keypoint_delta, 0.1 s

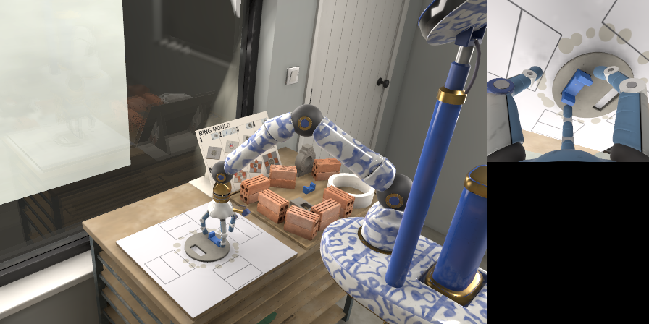R -14 938 1239, 1 100 0, -72 1 -69, 89, tips 0 -52 147, 46 26 147, -45 26 147. Base. Camera 984, 3 46 89, 100 -7 0

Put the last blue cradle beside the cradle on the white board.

R501489500503501503496501496t500499499i500500500m500500500
